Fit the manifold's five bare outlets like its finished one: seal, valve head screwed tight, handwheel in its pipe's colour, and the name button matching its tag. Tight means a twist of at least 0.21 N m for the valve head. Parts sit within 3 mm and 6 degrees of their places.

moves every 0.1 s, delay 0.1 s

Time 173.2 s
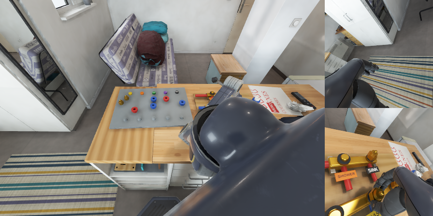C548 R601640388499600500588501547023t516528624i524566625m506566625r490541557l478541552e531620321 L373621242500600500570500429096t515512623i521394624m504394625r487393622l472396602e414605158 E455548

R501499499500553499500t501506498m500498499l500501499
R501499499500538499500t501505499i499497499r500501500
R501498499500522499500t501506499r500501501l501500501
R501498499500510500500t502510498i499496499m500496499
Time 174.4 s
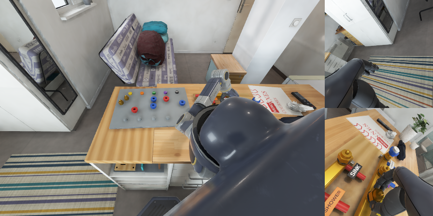C548 R601640388500600500599500514027t516526625i524567625m506568625r490543557l478542552e529616325 L373621242500600500570500429096t515512623i521394624m504394625r487393622l472396602e414605157 E455548

R501500498500447500500t499497500i500504500m500504500
R501499498500446500500t500497500i500502500r500499501l500500501
R501499499500445500500i500501500r500498504
R500500499501445501500t500499500i500501500r500500504l501498504
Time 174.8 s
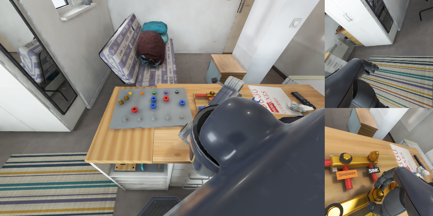C548 R601640388501600499557500582034t515522625i524571625m506571625r490542559l478542553e535621320 L373621242500600500570500429096t515512623i521394624m504394625r487393622l472396602e414605158 E455548

R500500499501445501500r500499505l500499503
R501500499500445501500t500505500i500497500m500496500r500499506l501498506
R501500499500445501500t500506500i500496500
R501499499501448501500i500496500m500496500
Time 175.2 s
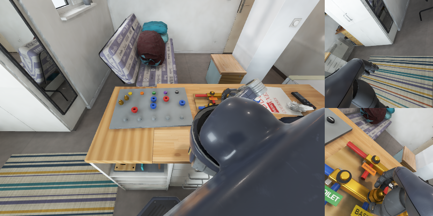C548 R601640388501600499477501597029t516525625i524569625m506569625r490540566l479539559e551614323 L373621242500600500570500429096t515512623i521394624m504394625r487393622l472396602e414605158 E455548

R501498499501463501500t500502499i500501500m500501500
R500498498500480501500t500507498i500499499m500499499r500500498l500500499
R499499498500497501500t500513496i499496499m500496498r500500497l500500497
R500499499500511500500t501516496i499493499m500493498l501500497
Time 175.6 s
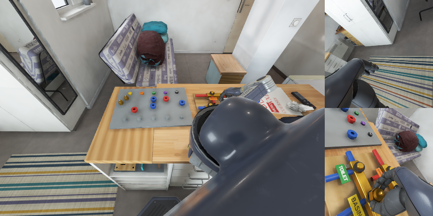C548 R601640387500600500445500584025t516528624i524567625m506568624r490540565l479539558e559608325 L373621243500600500570500429096t515512623i521394624m504394625r487393622l472396602e414605158 E455548

R499499500500530500500r500500497
R499499500500547500500t501515496i499494499m500493498r500500497l501501497
R500499499500554500500t502516495
R500500499501556500500r500500497e459519489
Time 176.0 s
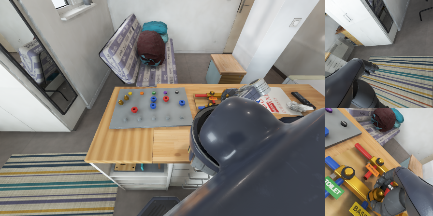C548 R601640388500600499503501600023t515528624i523566625m506567624r490540561l479540555e546617321 L373621243500600500570500429096t515512623i521394624m504394625r487393622l472396602e414605158 E455548

R500500499501556500500r500500497l500500498
R500499499500555500500
R501499500500555500500t503515496r500501497l500500498
R501499500500556499500
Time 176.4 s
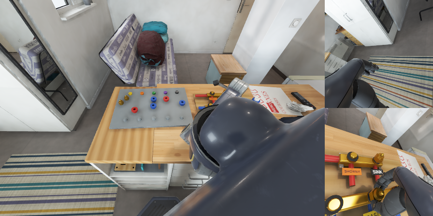C548 R601640388499600500576501565023t515529624i523566625m507567624r490541558l479540553e532621320 L373621243500600500570500429096t515512623i521394624m504394625r487393622l472396602e414605158 E455548

R501499499500556499500
R501499499500553499500i499494498m499493498r499501499l500501499
R501499499500538499500
R502499499499521499500t502511497i499495498m500495498
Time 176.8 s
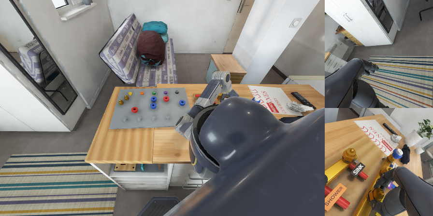C548 R601640387500600501600500497023t515529624i523566625m506567625r490542557l479541551e529614328 L373621242500600500570500429096t515512623i521394624m504394625r487393622l472396602e414605157 E455548

R502498499499504500500t501504499i500498500m501498499r501500500
R501498498500489500500t500499500i500501501m501501500l500499501
R501499498500470500500t500499500i500503500m500503500
R501500499500453501500t499498500i500504500m500504500
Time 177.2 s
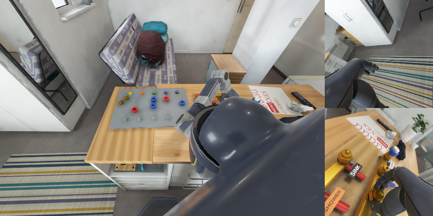C548 R601640387500600500599500514027t516526624i523568625m507568625r491542557l478540552e529616326 L373621242500600500570500429096t515512623i521394624m504394625r487393622l472396602e414605157 E455548

R501500499500446500500t499498500
R501499499500445500500m500501500
R500499499500445500500
R500500499501445500500t500498500r500498502l501500502
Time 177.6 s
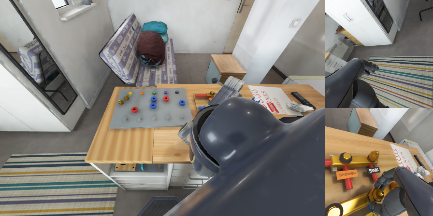C548 R601640388500600499557501582031t515524624i524571625m507571624r491542557l478540552e535620320 L373621242500600500570500429096t515512623i521394624m504394625r487393622l472396602e414605158 E455548

R500500499501445501500i500501500m500501500r499499506l501498503
R501499499501445501500t500504500i500497500m500497501r499499509l500499507
R501499500501444501500i500496500
R500499499500447501500i500496500m500496500
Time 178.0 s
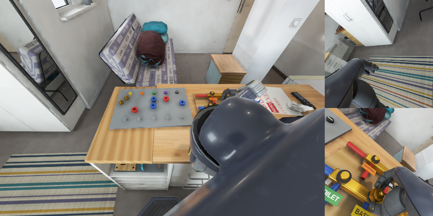C548 R601641388501600500477501597028t516526624i524569625m507569625r490540565l478539558e550614324 L373621242500600500570500429096t515512623i521394624m504394625r487393622l472396602e414605158 E455548

R500498499500462501500t500501500i500501500m500500499r500500501
R500499499501480501500t500507498i500499499m500498498r500500498l501501499
R500499499501497500500t500513496i499495498m500496498r500500497l501501497
R500499499500512500500t500510497i499496499m500497499
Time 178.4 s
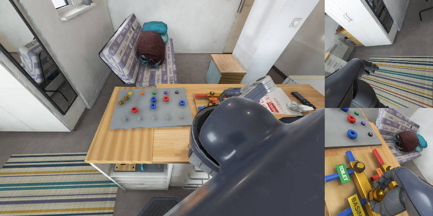C548 R601640388501600500445500583025t517528624i523567625m507567624r490540564l479540558e558608326 L373621243500600500570500429096t515512623i521394624m504394625r487393622l472396602e414605158 E455548

R499499500500531500500t500511497m499496499r500500497l501500498
R500499500501547500500t501512497i500496499m499495499r500500497l500500498
R500499499501554500500t501514496i500495499m500495498l500500498
R500499499500555500500r500500497l500500498
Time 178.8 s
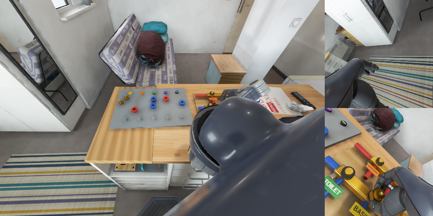C548 R601641388500600500504500600024t515528624i524566624m506567624r490540561l479540555e545618322 L373621243500600500570500429096t515512623i521394624m504394625r487393622l472396602e414605158 E455548

R500499500500555500500t502515496i499494499m500493498l500501498
R501499500501556500500r500501497l500501498
R501498499501556499500l500501498
R501499499500555499500r500501498l500501498
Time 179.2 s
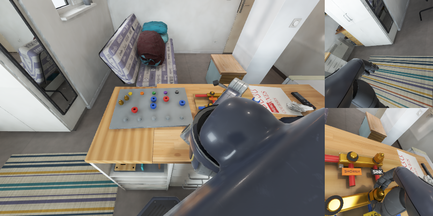C548 R601641388500600500577500564023t515529624i524566625m506567624r490541558l478541553e532621320 L373621243500600500570500429096t515512623i521394624m504394625r487393622l472396602e414605158 E455548

R501499499500555500500
R501498499500553500500
R502498499500539499500r500501499
R502498499499521499500t502511497i499495499m500494498
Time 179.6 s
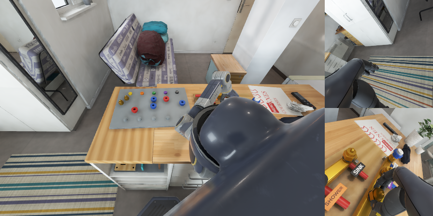C548 R601641387500600501600500497023t515528624i524566625m506567624r490541557l478542551e529614328 L373621242500600500570500429096t515512623i521394624m504394625r487393622l472396602e414605157 E455548

R501498498499503499500t501504499i500499499m500498499
R501498498500489500500t500499500i500501500m500501500r500499501
R501499499500470501500t500499500i500503500m500503500
R501499499500453500500t499498500i500504500m500504500
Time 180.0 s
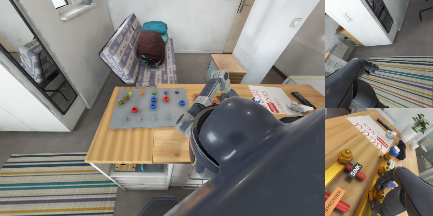C548 R601641388500600500599500514027t516526624i524568625m506568624r490541557l478542551e529616326 L373621242500600500570500429096t515512623i521394624m504394625r487393622l472396602e414605157 E455548

R501499498500446500500i500503500
R500499498500445500500i500501500m500501500
R500500499501445500500
R500500499501445500500t500498500i500501500r500500502l500499501
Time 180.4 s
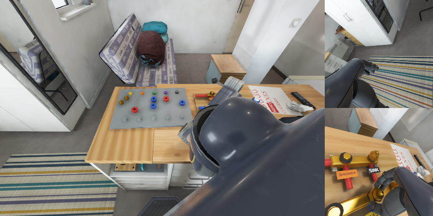C548 R601641388500600499557501582030t516525624i524570625m506571624r490541557l478542551e535621320 L373621242500600500570500429096t515512623i521394624m504394625r487393622l472396602e414605158 E455548

R501500500501445501500t500497500m500501500r500500504l501497503
R501499500500444501500t500503501i500498501m500498501r500499509l501498508
R500499499500444501500i500497501m500497501
R500499499501448501500t500504500i500496500
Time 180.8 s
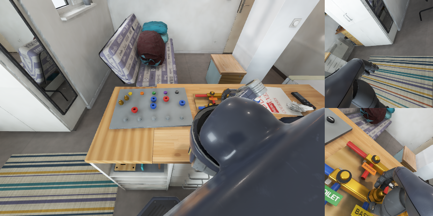C548 R601641388501600499477501597029t516526625i524569626m506569625r491540565l479539558e551614324 L373621242500600500570500429096t515512623i521394624m504394625r487393622l472396602e414605158 E455548

R501499499501463501500i500499500m500499500
R500498499501479501500t500507498i500497499m500498499r499501498l500500499
R499499499501491500500t500513497i499495499m500496498r500500497l500500497
R500499499t500515496i499494498m500495498r500500497
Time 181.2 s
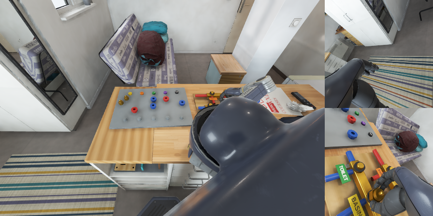C548 R601641388500600500442500582025t516527624i524567625m506567625r490540565l479539558e559607326 L373621243500600500570500429096t515512623i521394624m504394625r487393622l472396602e414605158 E455548

R500499499500500500500t500516495i499494498m500495498r500500497l501500497
Rm500495498r500500497
Ri499493498r500500497l501501498
R500498500500506500500r500500497l500500498
R500498500500514500500l500500498
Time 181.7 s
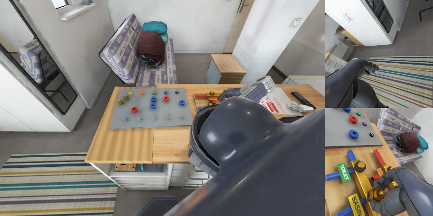C548 R601641388500600500443500582024t516528624i524567625m506567624r490540561l479540555e558608326 L373621243500600500570500429096t515512623i521394624m504394625r487393622l472396602e414605158 E455548

R500499500500531500500t501516496r500501497l500500498
R500499500500547500500
R500498500501554500500e457525489
R500499500501556500500i499494499r499501498l500501499
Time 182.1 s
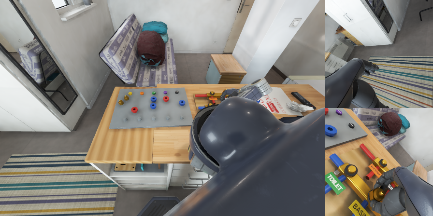C548 R601641388500600499493501600024t515528624i523566625m506567624r491541558l479540552e545617322 L373621243500600500570500429096t515512623i521394624m504394625r487393622l472396602e414605158 E455548

R500499500500556500500
R501499499500555499500
R501499499501555499500t503514496i499495499r500502499l500501499
R502499499501556499500
